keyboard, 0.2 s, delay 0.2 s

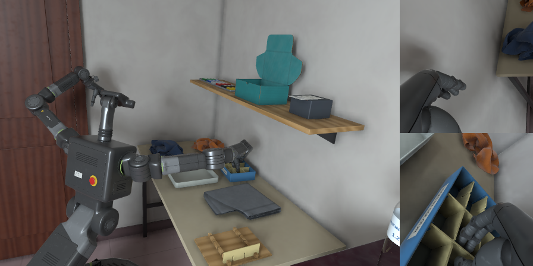R 259 718 1562, 16 98 15, -27 -10 96, 11, tips 14 34 124, 23 59 125, 6 60 125, -10 43 58, -22 40 52. L -613 404 1761, 0 100 0, -51 0 -86, 96, tips 15 12 123, 21 -106 124, 4 -106 125, -13 -107 122, -28 -104 102. Base. Camera 1566, 2 31 95, 100 -5 0

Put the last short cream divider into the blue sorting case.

R> r30 s30 k2 e9 l6 ring 0 1 4 little 0 1 3
